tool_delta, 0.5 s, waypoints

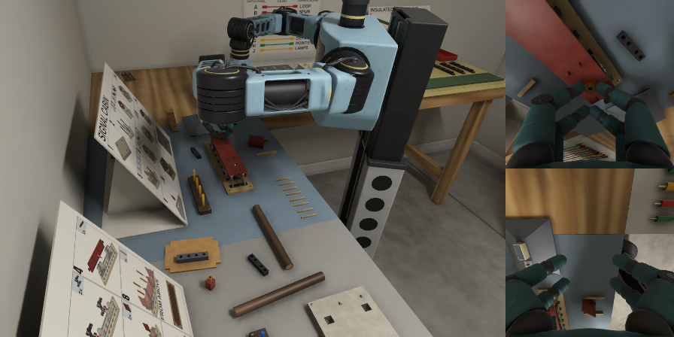R -27 488 1138, 0 100 0, 94 0 34, 57, tips 19 -37 119, 19 36 119, -19 36 119, -19 -36 119. L -71 520 929, 9 97 21, -94 1 34, 13, tips 19 15 130, 19 -14 130, -19 -6 128, -19 7 128. Base. Camera 588, 3 58 82, 100 -4 0

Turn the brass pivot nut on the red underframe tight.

R500500500500500501499t500500500i500501500m500500500r500500500 L512484497535499645487t500493498i500511496m500504498r500496498 B500500500
